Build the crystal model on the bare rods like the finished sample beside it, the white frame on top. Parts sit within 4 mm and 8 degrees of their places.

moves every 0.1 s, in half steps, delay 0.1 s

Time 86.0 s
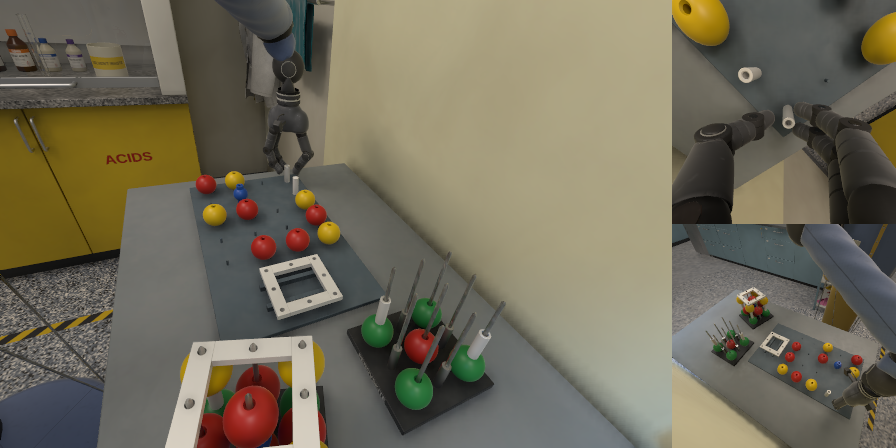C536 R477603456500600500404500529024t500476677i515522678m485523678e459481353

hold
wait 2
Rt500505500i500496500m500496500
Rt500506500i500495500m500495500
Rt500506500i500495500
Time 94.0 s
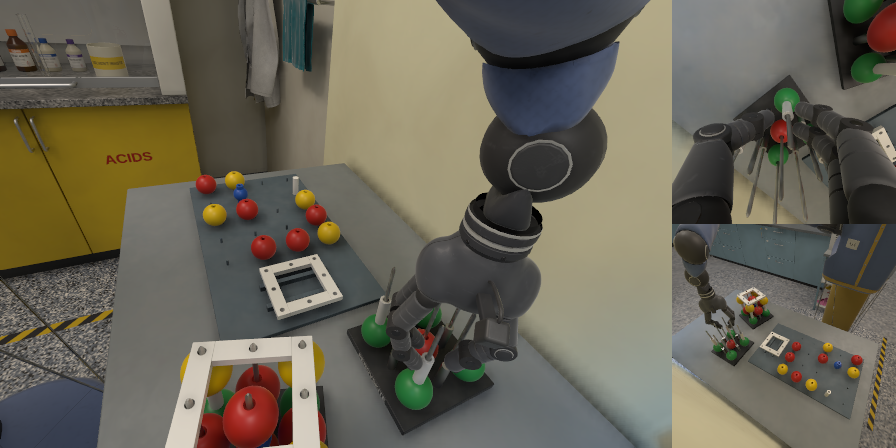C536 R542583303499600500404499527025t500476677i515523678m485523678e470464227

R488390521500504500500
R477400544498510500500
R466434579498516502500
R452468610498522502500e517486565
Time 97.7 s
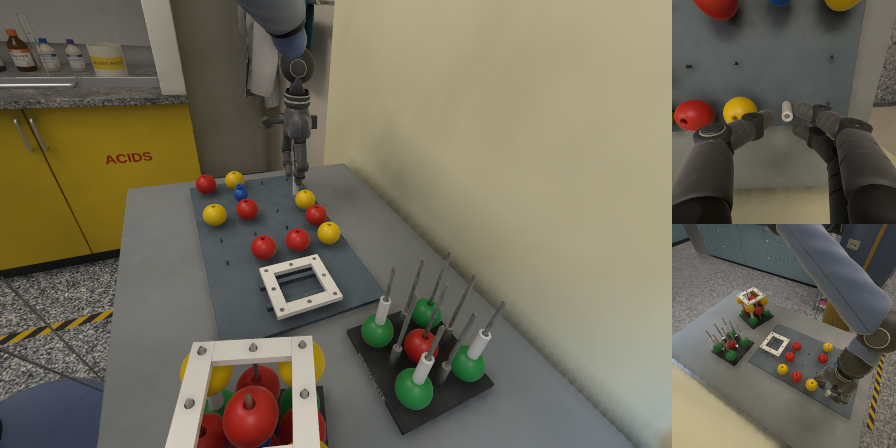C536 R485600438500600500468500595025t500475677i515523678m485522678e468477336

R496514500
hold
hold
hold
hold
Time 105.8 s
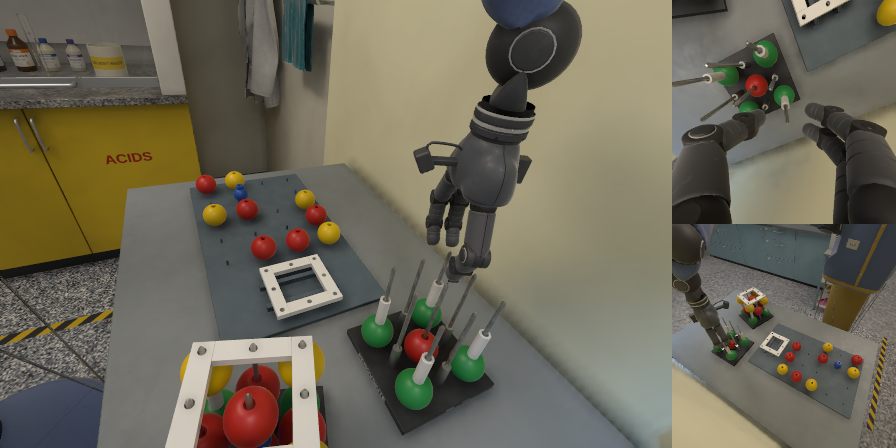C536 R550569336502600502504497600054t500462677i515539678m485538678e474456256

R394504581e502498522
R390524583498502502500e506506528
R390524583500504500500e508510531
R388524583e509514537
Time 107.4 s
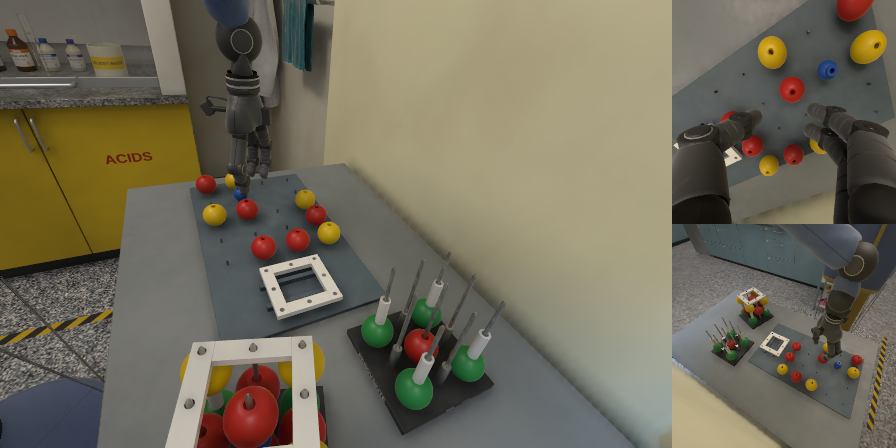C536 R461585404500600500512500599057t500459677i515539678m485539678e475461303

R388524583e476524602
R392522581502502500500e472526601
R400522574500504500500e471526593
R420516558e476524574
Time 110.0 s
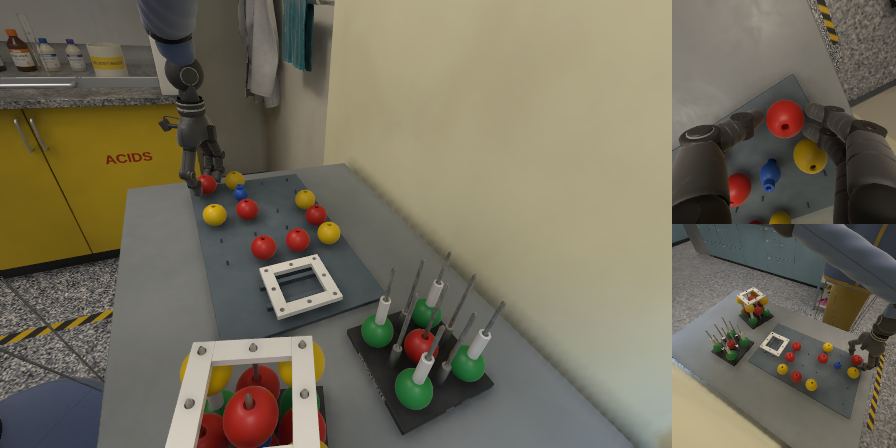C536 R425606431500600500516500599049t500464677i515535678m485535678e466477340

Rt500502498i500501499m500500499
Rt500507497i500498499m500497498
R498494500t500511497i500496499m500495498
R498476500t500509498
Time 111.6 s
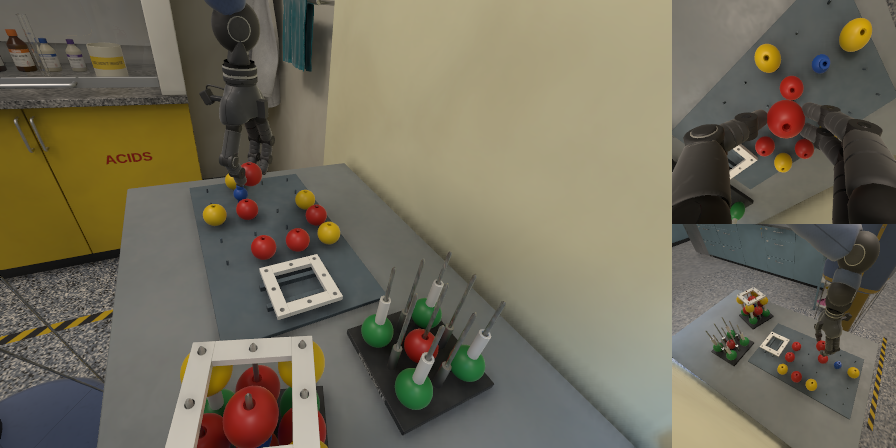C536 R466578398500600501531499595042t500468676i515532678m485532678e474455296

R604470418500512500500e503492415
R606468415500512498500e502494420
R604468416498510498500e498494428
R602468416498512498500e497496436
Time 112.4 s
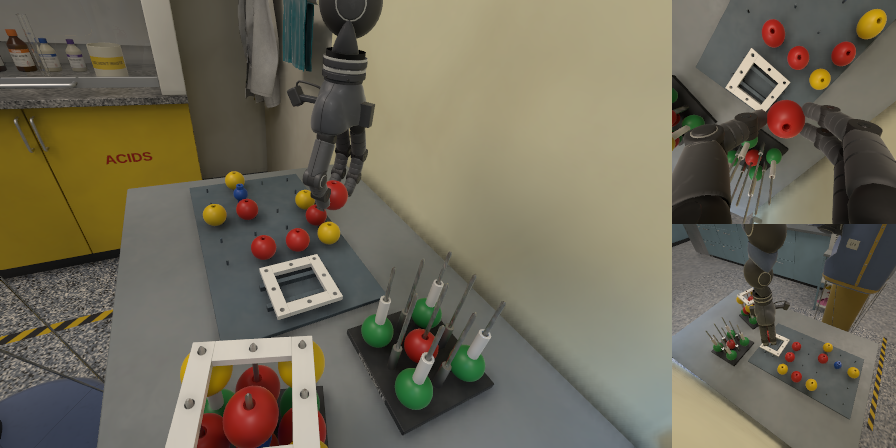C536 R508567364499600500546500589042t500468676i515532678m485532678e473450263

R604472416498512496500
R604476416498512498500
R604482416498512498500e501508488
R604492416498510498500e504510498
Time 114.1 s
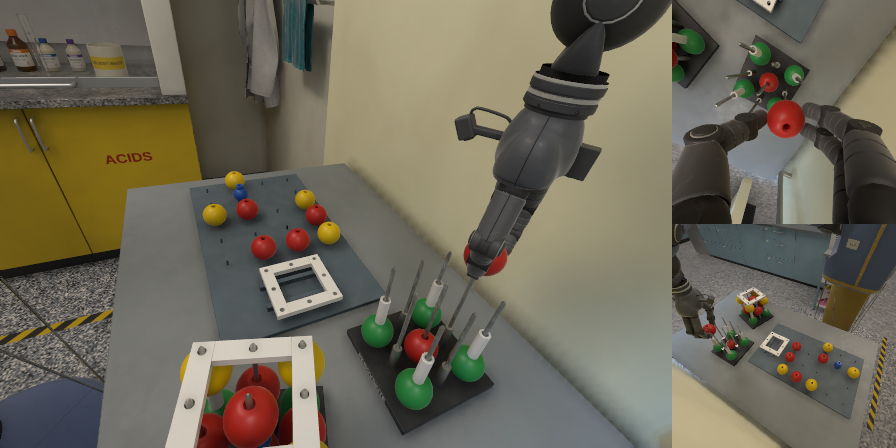C536 R558561324500600500562500579042t500468676i515532678m485532678e473453255

R496526502
R496540500
R496556500
R498568498
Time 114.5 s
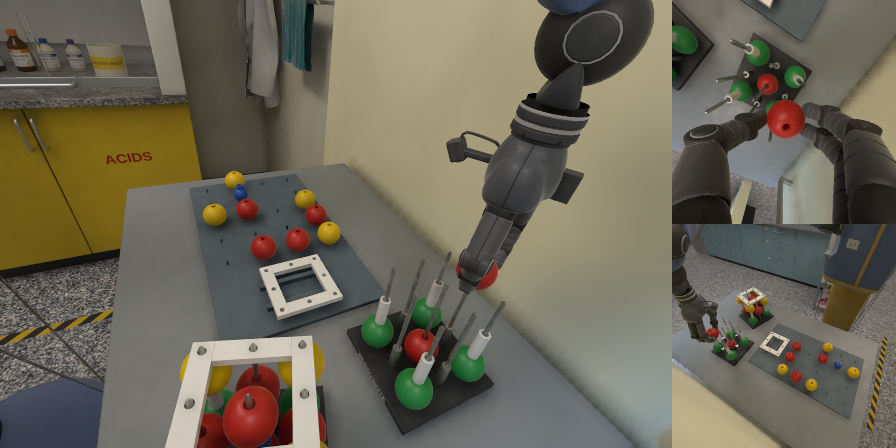C536 R557570324500600500562500579042t500468676i515532678m485532678e475457255

R498574500e517546507
R498572500e515542509
R496566500
R496548500
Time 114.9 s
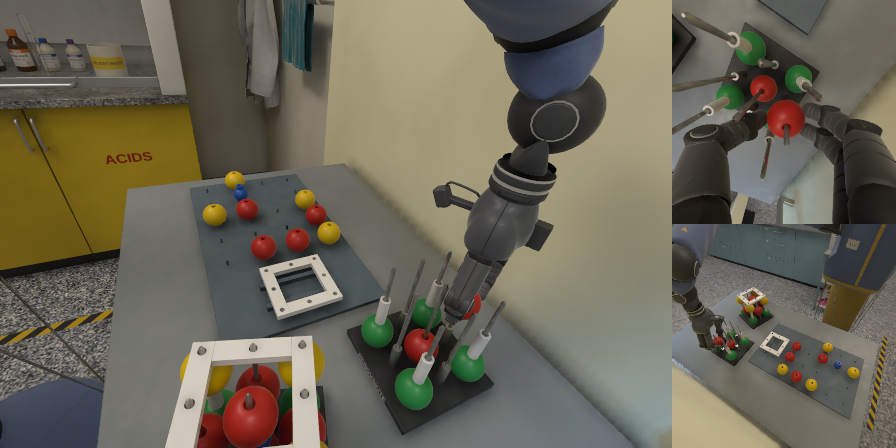C536 R557584324500600499562501579042t500468676i515532678m485532678e477465255

R496532500
R498514500
hold
hold
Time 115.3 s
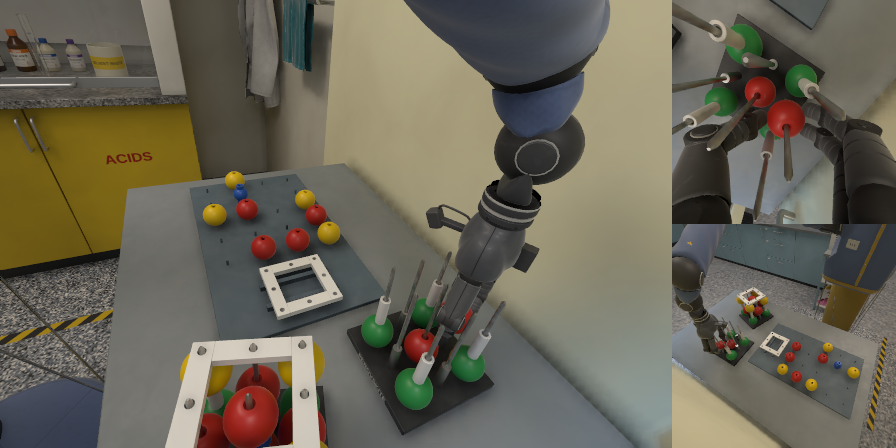C536 R557592324500600500562500579042t500468676i515532678m485532678e479469254

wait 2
Rt500506499i500494498m500494499
R496494500t500502500i500498500m500498500
Rt500499500i500501500m500501500
R496488500t500498500i500503500m500502500
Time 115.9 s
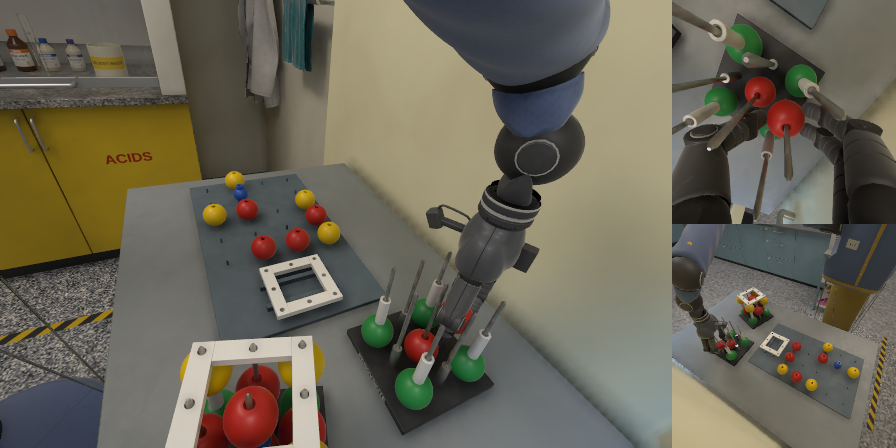C536 R557592324500600500562500579043t500467676i515532678m485533678e479469254

R496470502t500497500i500504500m500504500
R496444502t500495500i500505500m500505500
R496416502t500495500e491462511
R496396500e487450513
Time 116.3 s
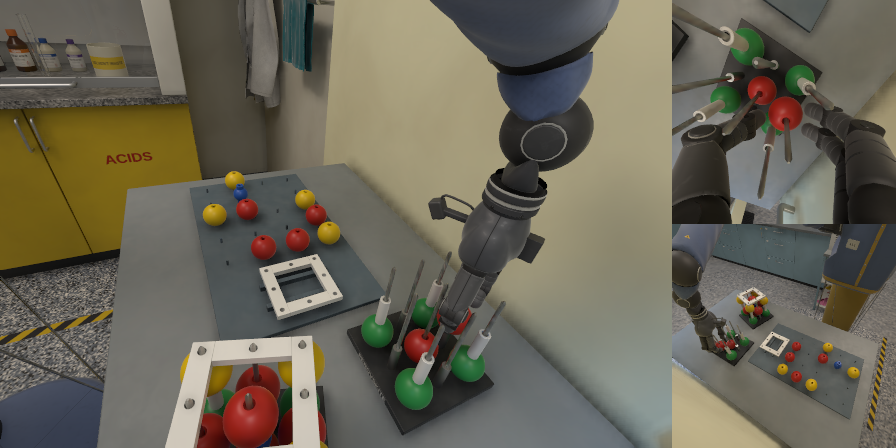C536 R557587324500600500562500579050t500464676i515536678m485536678e478467254

R494386502t500498500e485448515
R487392507e485452513
R454430528500494502500e486464503
R418472549500486502500
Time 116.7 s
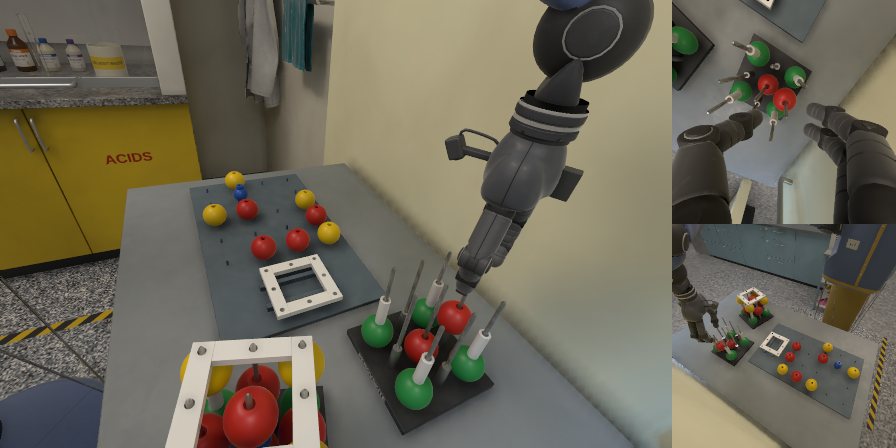C536 R556565325501600500562499579056t500460676i515538678m485538678e473454254

R394512560498482500500
R391534563498482500500
R391546563500482502500e506514504
R393546563500482502500e507514509
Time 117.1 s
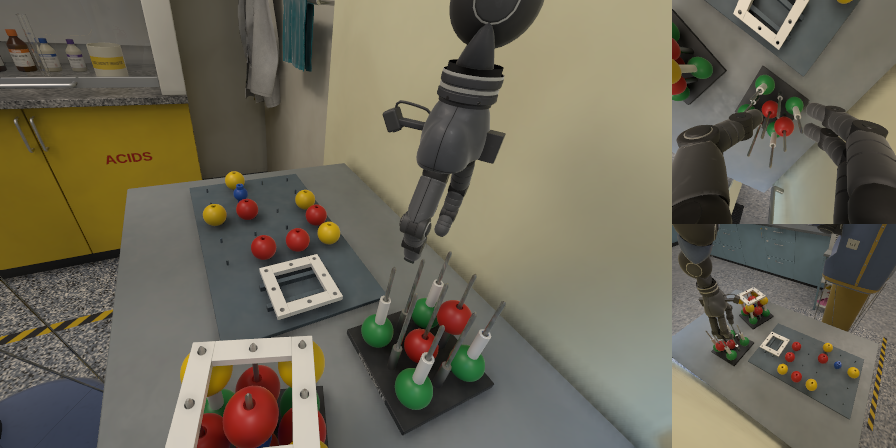C536 R537565336501600499552500585056t500460676i515538678m485538678e472452251

R391546563500482502500e509516515
R391546563500484502500e512520521
R391544565502484502500e512520527
R391546563502482502500e515524533
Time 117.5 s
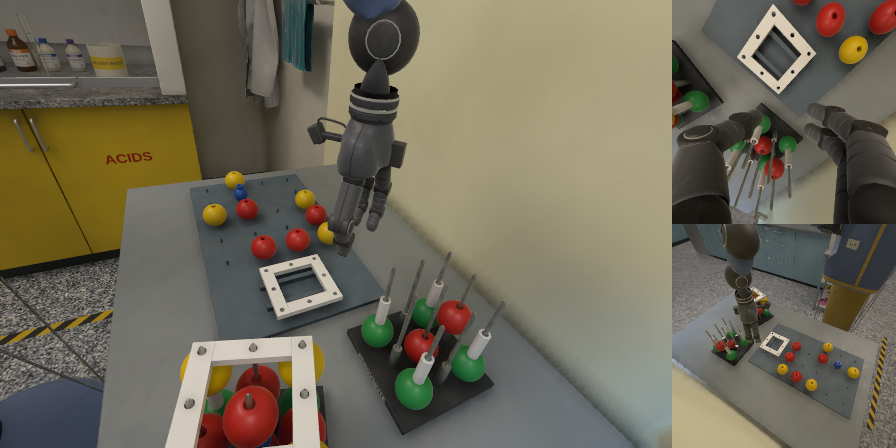C536 R515575349501600499541500591056t500460676i515538678m485538678e473453254

R391546563500482502500e515522541
R393544563500482500500e514522549
R396544560500484500500e514526551
R402540556502484502500e512526551
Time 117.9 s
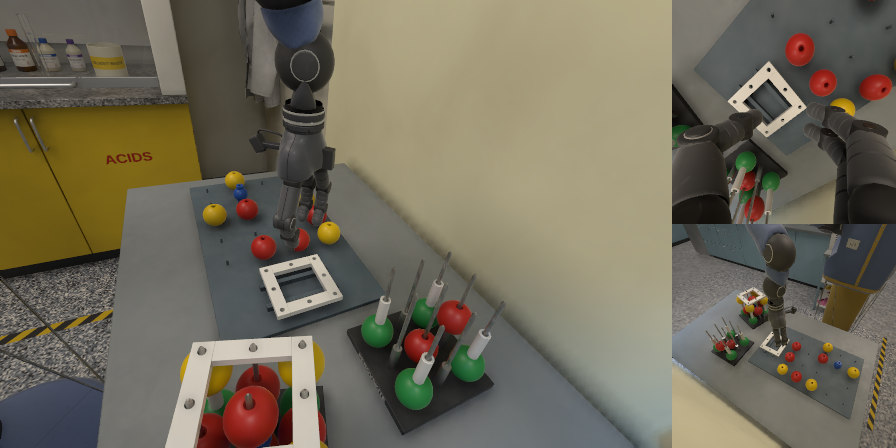C536 R493585362501600499529500596056t500460676i515538678m485538678e476456263

R423528544502488502500e509520539
R448520528500492502500e506514530
R469510516500496502500
R485504507500498500500
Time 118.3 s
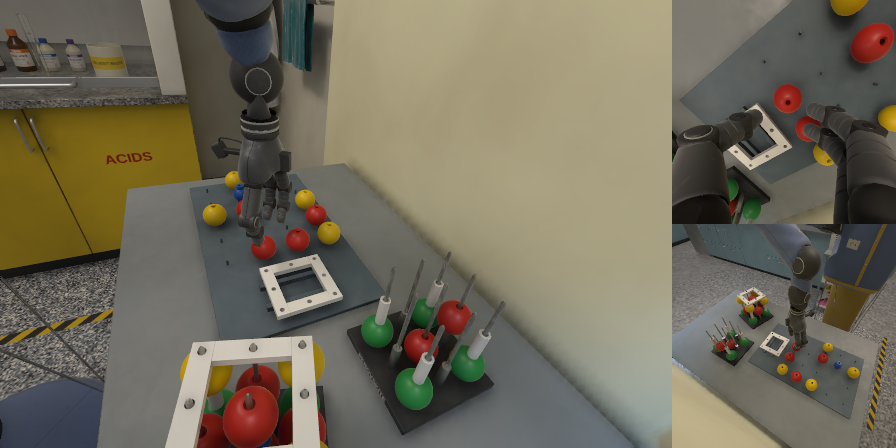C536 R477591370501600500521500598056t500460676i515538678m485538678e477460273

R494500502
R496498502
hold
hold
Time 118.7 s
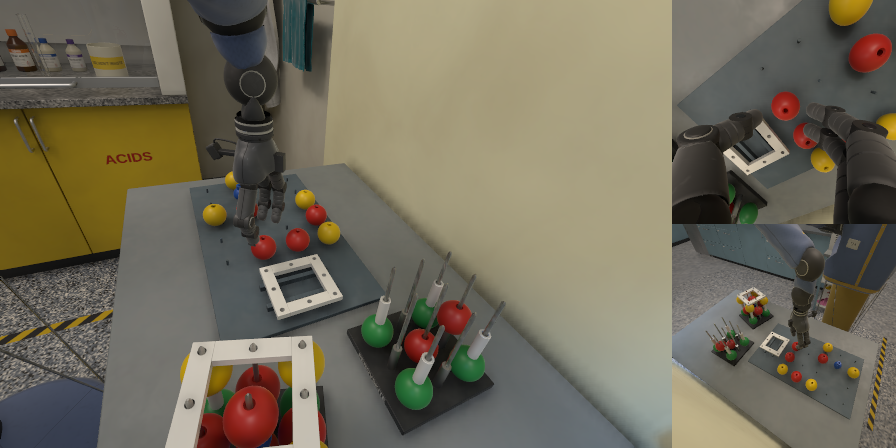C536 R475593372500600500519500598056t500460676i515538678m485538678e477460274

hold
R498514502502498500500
R498532502
R498546500
R498548502
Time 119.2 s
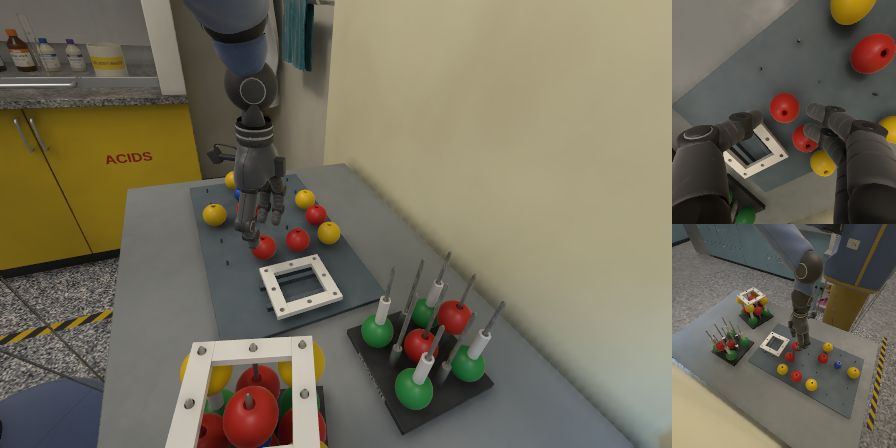C536 R475596372500600500519500598056t500460676i515538678m485538678e478463274

R498540502e509530507
R496528500e505518508
R496512500
hold
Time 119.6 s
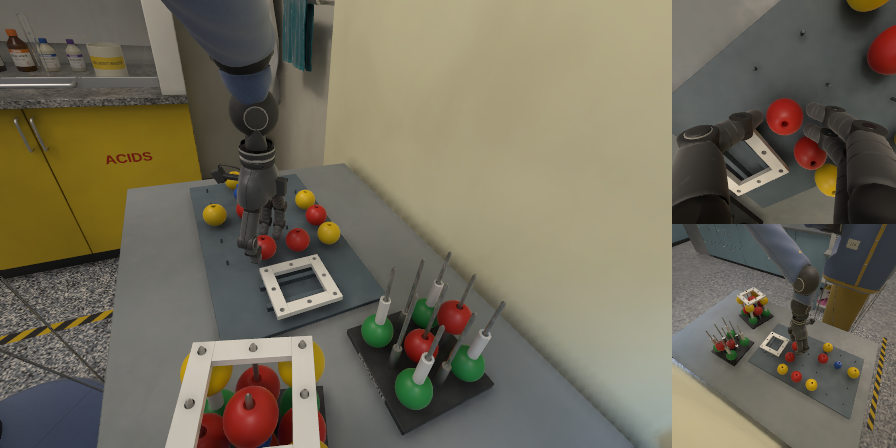C536 R475605372500600500519500598056t500460676i515538678m485538678e480468276

hold
Rt500504500i500496500m500496500
Rt500512500i500488500m500488500
hold
Rt500501500i500499500m500499500
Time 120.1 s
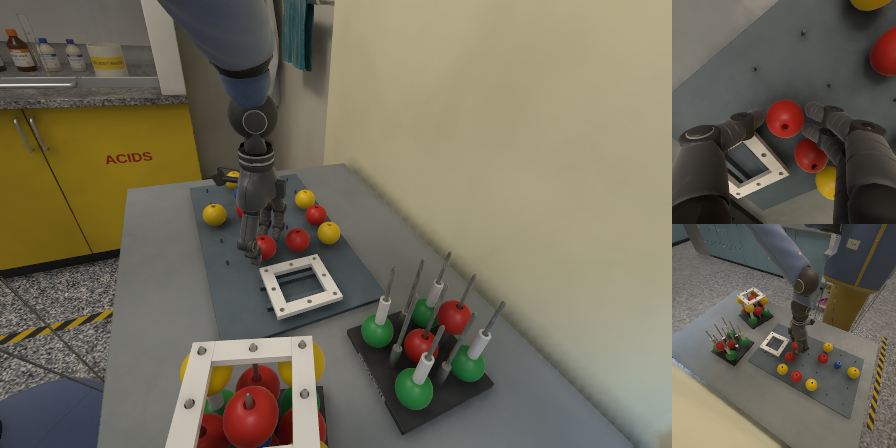C536 R475606372500600501519499598048t500464676i515534678m485534678e480468276

Rt500503498i500500499m500499499
Rt500507497i500497498m500496498
R498494502t500509497i500494498m500494498
R498480502
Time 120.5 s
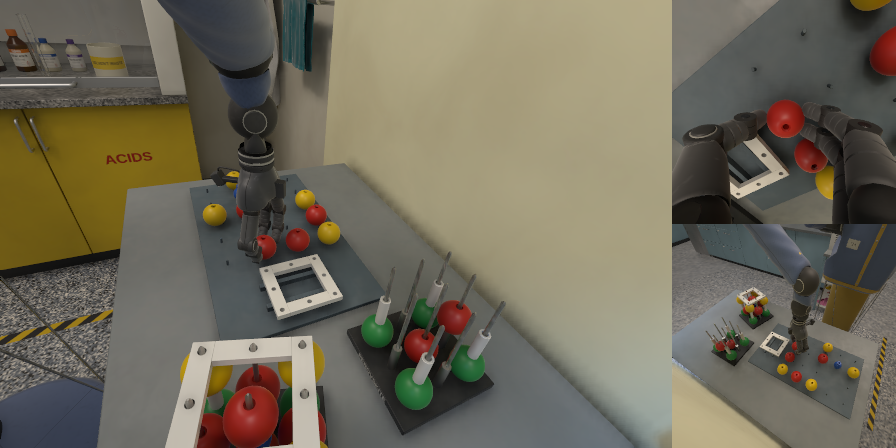C536 R475606372500600501519499598044t500466676i515533678m485533678e480468276

R498460500t500509499i500493499m500492499
R504434496
R515414489e484452471
R544412472500496500500e481448457
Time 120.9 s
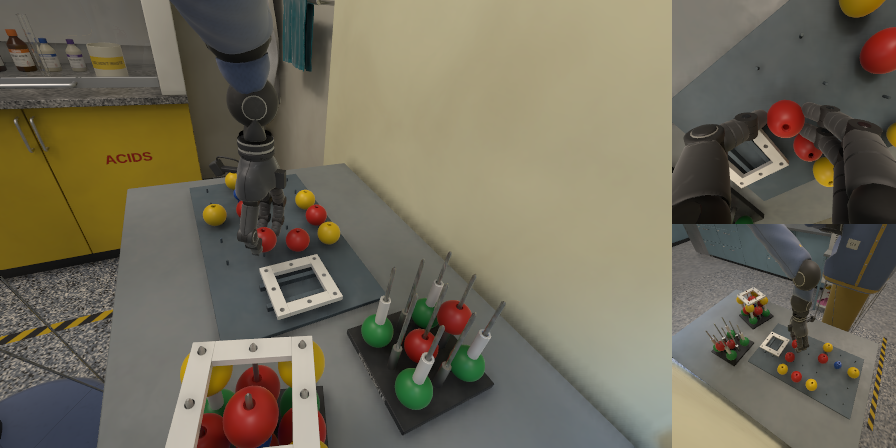C536 R475598372500600501519499598042t500467676i515532678m485532678e479464274

R569420456498494500500
R586432445498494502500
R592440441500492500500
R594444440500492500500e484476453
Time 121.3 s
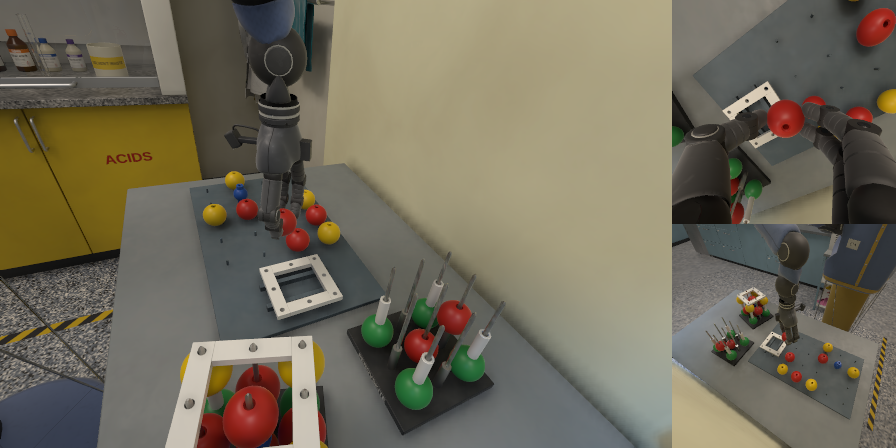C536 R488582363500600500515500599042t500467677i515532678m485532678e475454263

R594442442498492498500e483472465
R592444443498492498500e486478471
R592444441498492498500e488482475
R593450438498494498500e490484481
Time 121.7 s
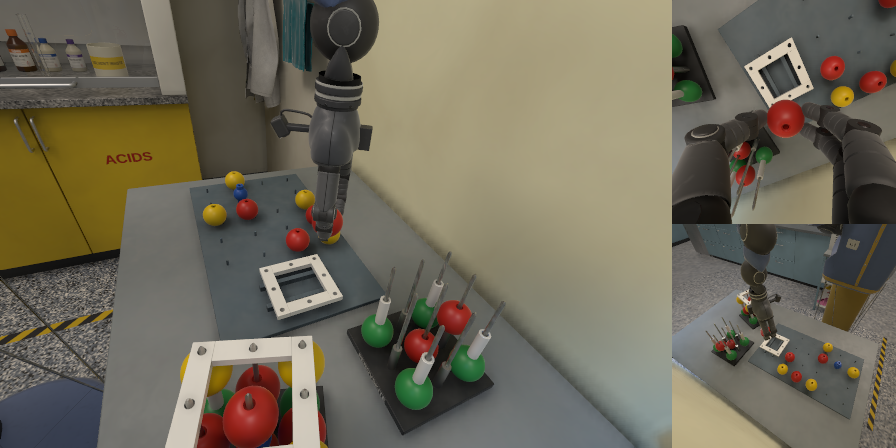C536 R509571351500600501509499600042t500467677i515532678m485532678e471449253

R596454440500494498500e493488489
R594464440500492498500e496494496
R588472445498492498500e500500504
R569484458498494498500e505504510
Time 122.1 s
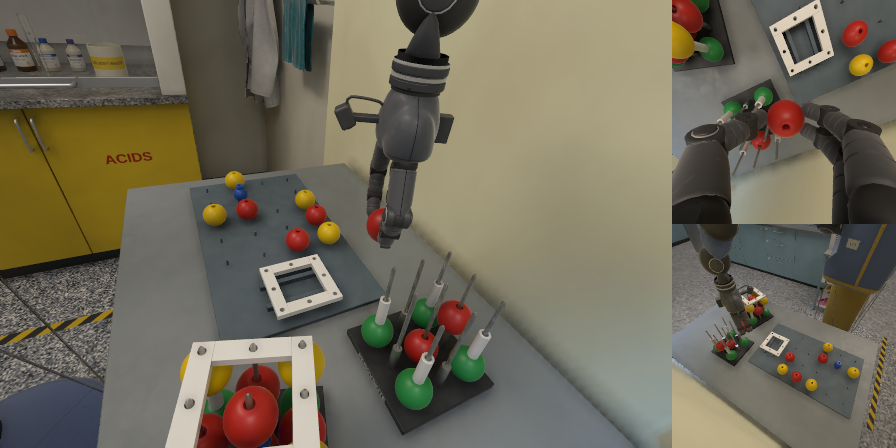C536 R529562338499600501504499600042t500467677i515532678m485532678e469446249

R546494472e507508509
R523498484498498498500e505508508
R508498493e502506506
R500496498
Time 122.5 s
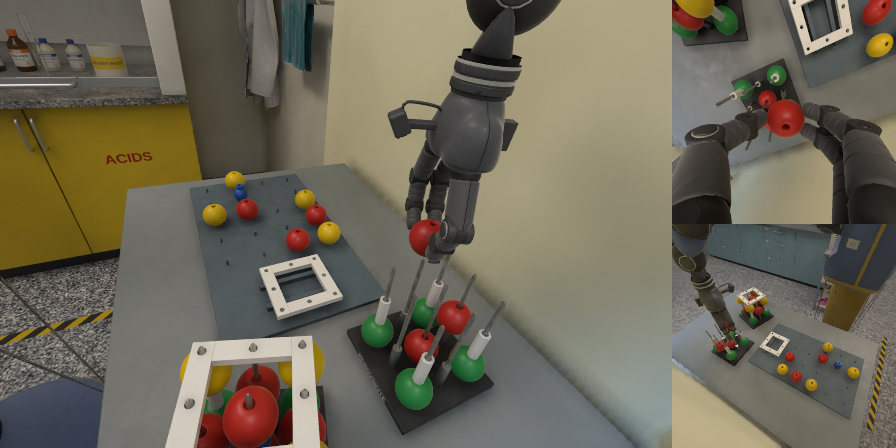C536 R541561330499600500501500600042t500467677i515532678m485532678e469446250

R498496500500500498500
hold
hold
hold
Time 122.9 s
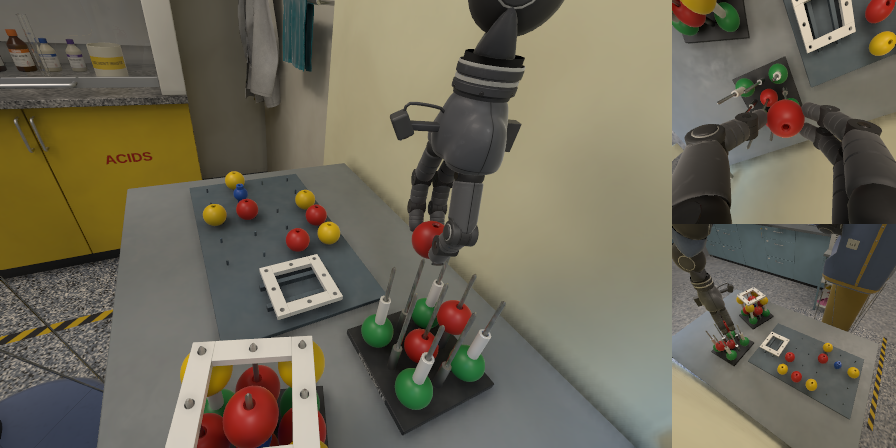C536 R541561330500600500500500600042t500467677i515532678m485532678e469446250

R496508502
R496520502
R498532502
R498542502
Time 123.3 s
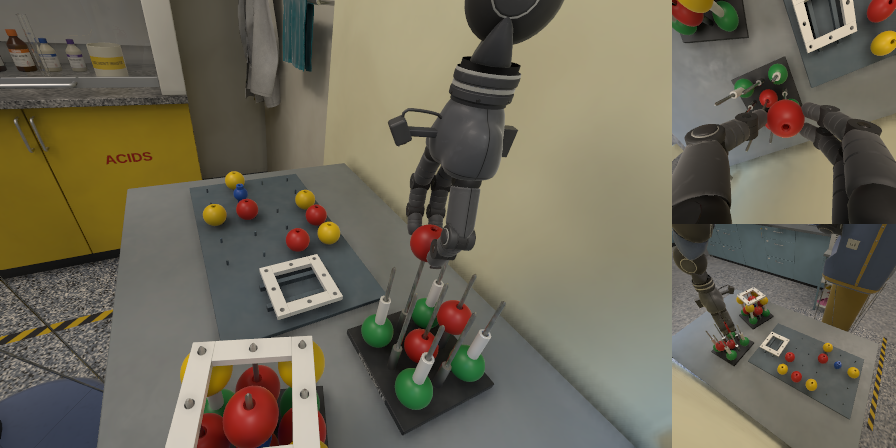C536 R541562330500600500500500600042t500467677i515532678m485532678e470447250

R496562500
R496580500
R498588500502500498500e527576492
R498584500
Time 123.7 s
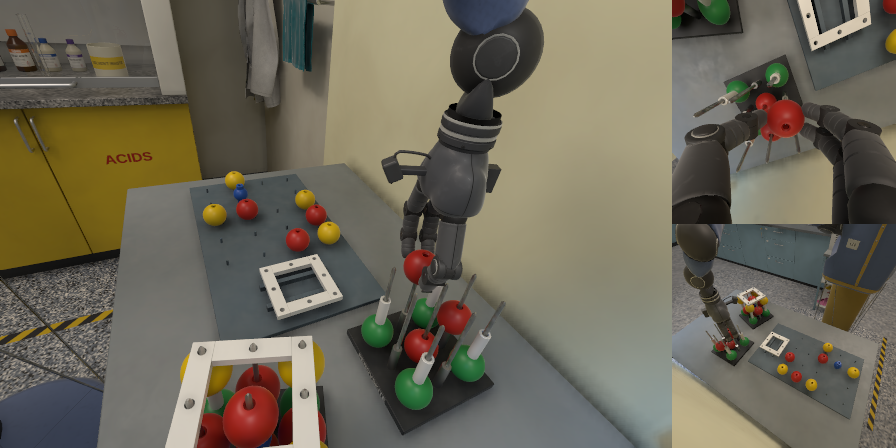C536 R541576330500600500500500600042t500467677i515532678m485532678e473455250

R498566500
R496544502
R496520502
hold
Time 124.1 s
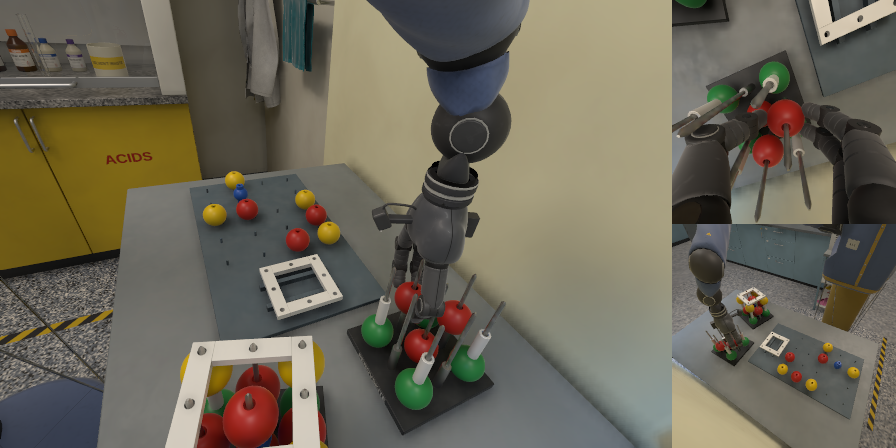C536 R541591330501600500500500600042t500467677i515532678m485532678e476466249

hold
R498496500
hold
Rt500505499i500497500m500496499
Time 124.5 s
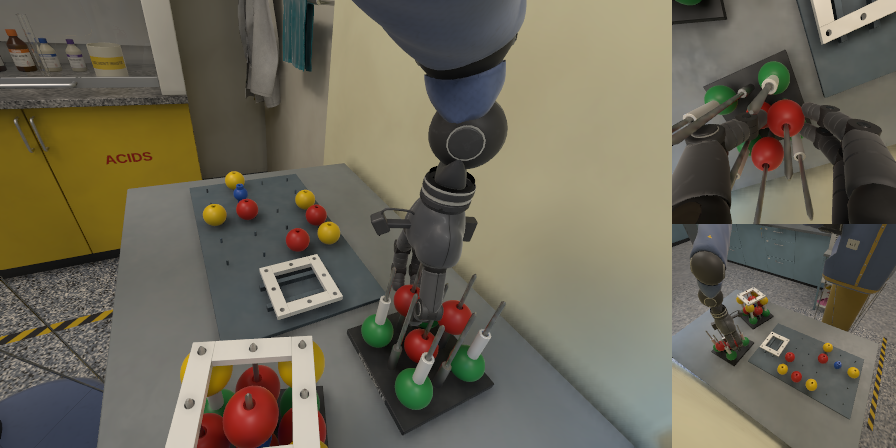C536 R541592330501600501500499600042t500467677i515532678m485532678e477466248

Rt500499500i500499500m500499500
R498494502t500498500i500501500m500502500
R498492502t500497500i500503500m500503500
R496480500t500497500i500504500m500504500
R496458500t500494500i500506500m500506500
R496430502m500504500
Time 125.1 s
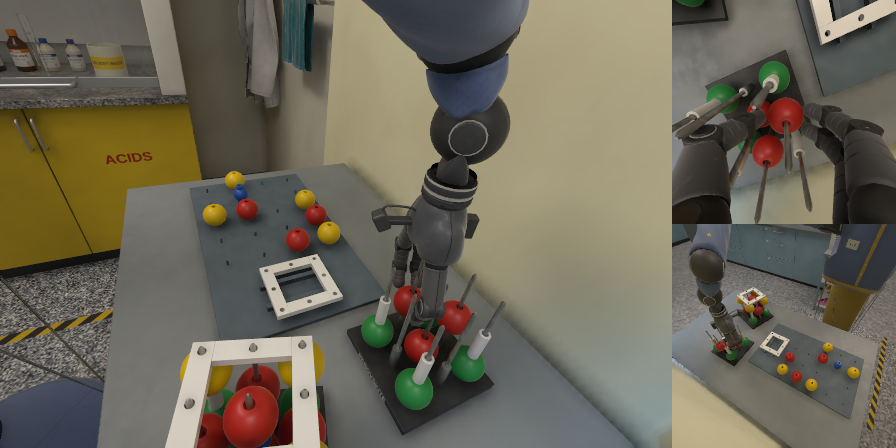C536 R541590330501600501500499600049t500464677i515535678m485536678e476465248

R494404504e487454509
R476414524498488500500
R444446555498472500500
R420492580498458500500
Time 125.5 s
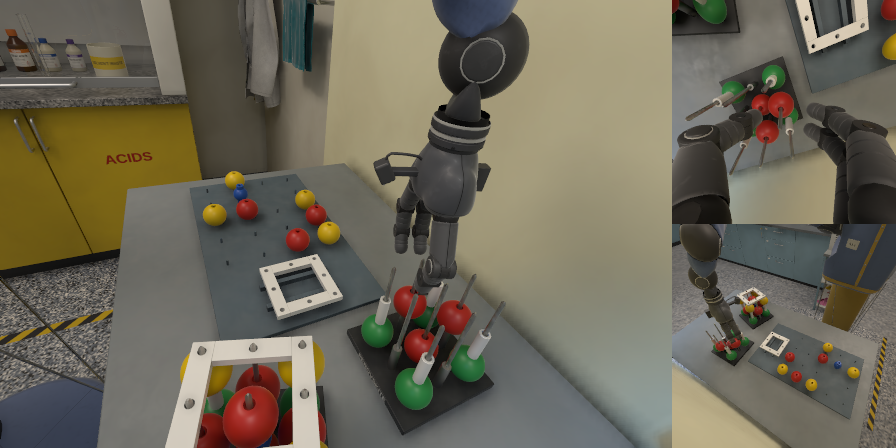C536 R538573333501600501494499600057t500460677i515539678m485539678e473456248

R413524589498454502500e508498550
R411540591498454502500e511504557
R411544589500454502500e511508559
R409542589500452500500
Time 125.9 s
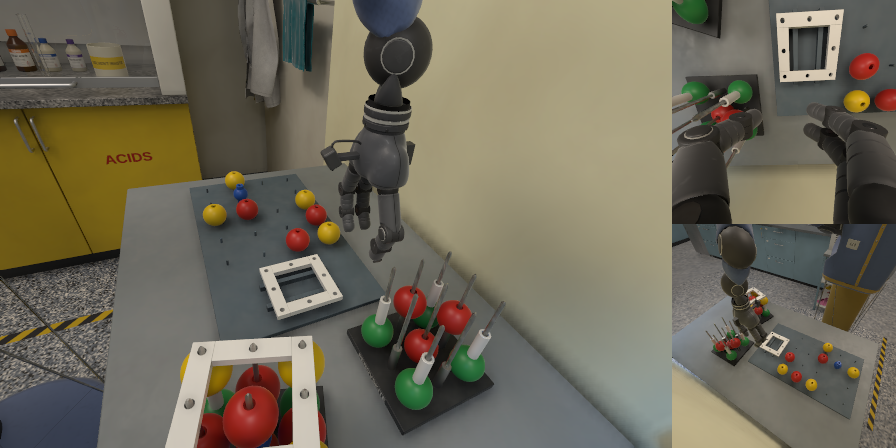C536 R520579352501600500462501593057t500459677i515539678m485539678e474454258

R411540587500452500500
R411540587500454502500e509516569
R414540585502456502500e508514572
R427534572502462500500
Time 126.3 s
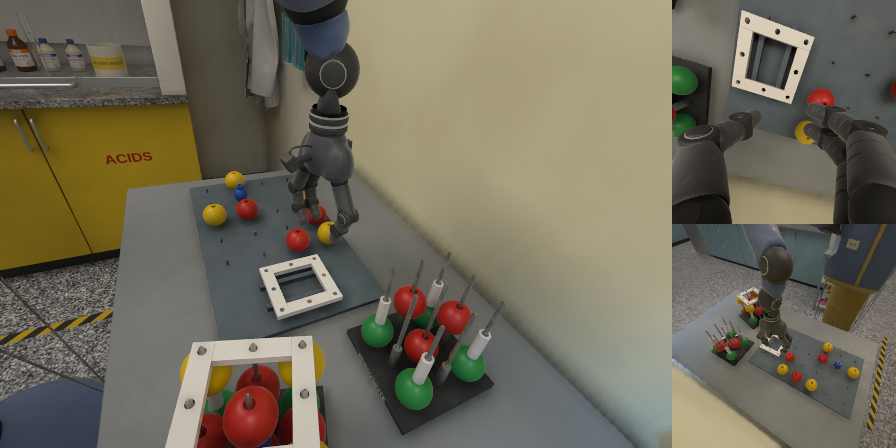C536 R504587368500600499436501577057t500459677i515539678m485539678e476455272

R446524552502472500500
R466514533500484500500
R483504515500492502500
R492500507
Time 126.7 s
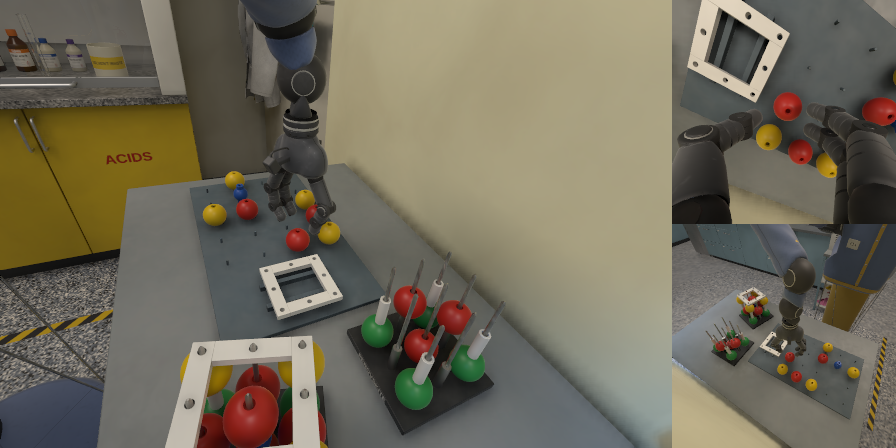C536 R492593380501600500421501561057t500459677i515539678m485539678e476457283

R496498502
hold
hold
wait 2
R498514502500500498500
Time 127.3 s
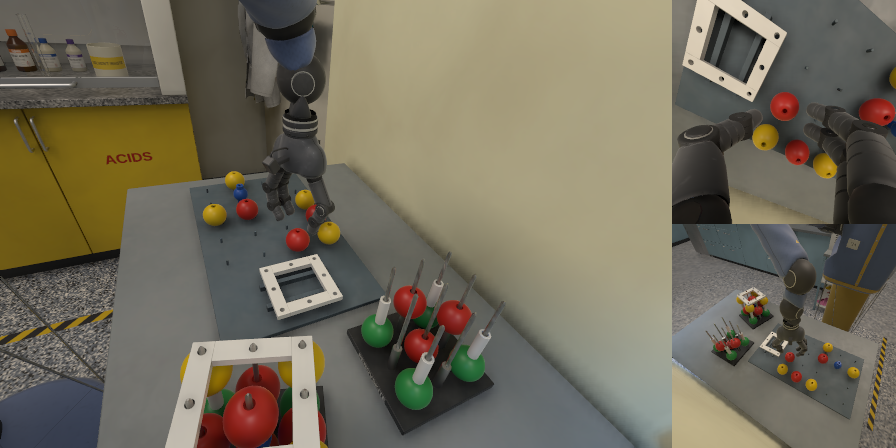C536 R492593380500600500420500560057t500459677i515539678m485539678e476457284

R498532502
R498546502
R498546502e509530511
R498540502
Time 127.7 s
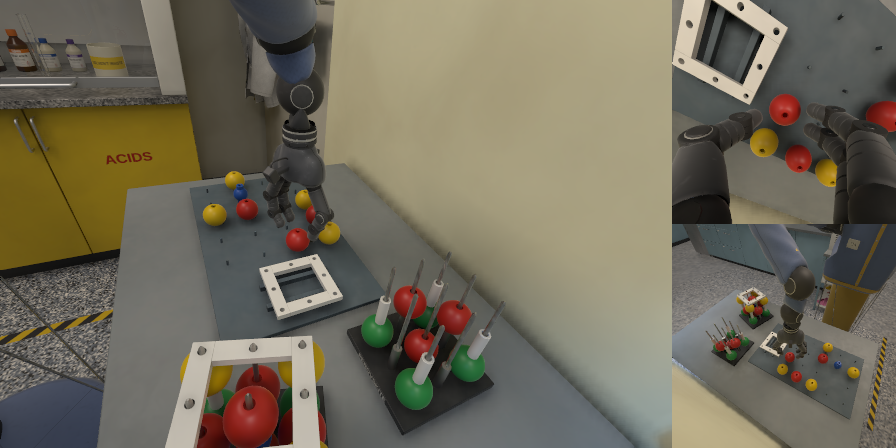C536 R492598380500600500420500560057t500459677i515539678m485539678e478461285

R496526500
R496512500
hold
hold
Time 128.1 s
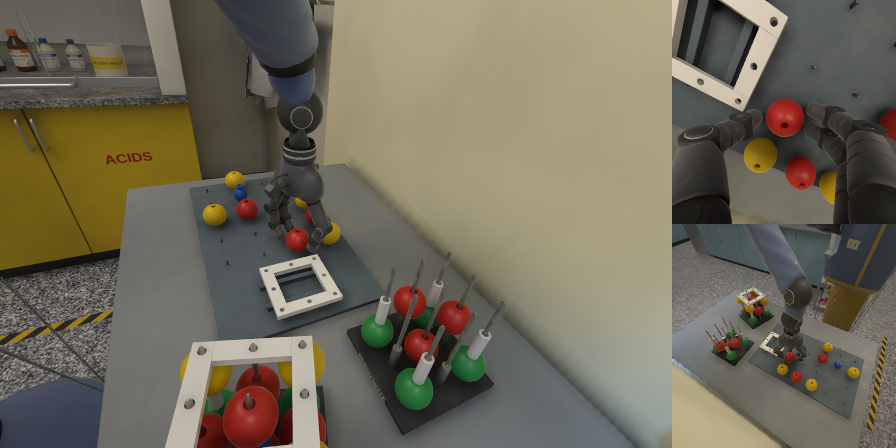C536 R492606381500600500420500560057t500459677i515539678m485539678e478465286

hold
Rt500509500i500491500m500491500
Rt500513500i500488500m500488500
Rt500512500i500488500m500488500
Rt500502499i500499499m500498499
